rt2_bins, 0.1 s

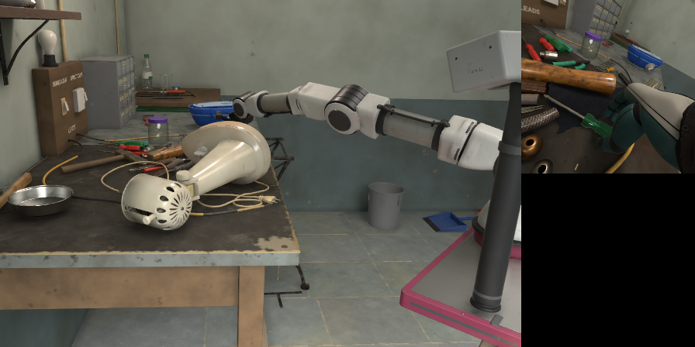R 1204 -114 29, 17 10 -98, 84 -53 9, 40, tips 15 19 124, 21 74 125, 4 74 125, -12 75 122. Camera 87 989 457, 62 -73 -30, -76 -65 3

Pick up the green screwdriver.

0 128 128 127 128 128 128 149 128 128 128 128 128 128 128 128 128 128 128 128
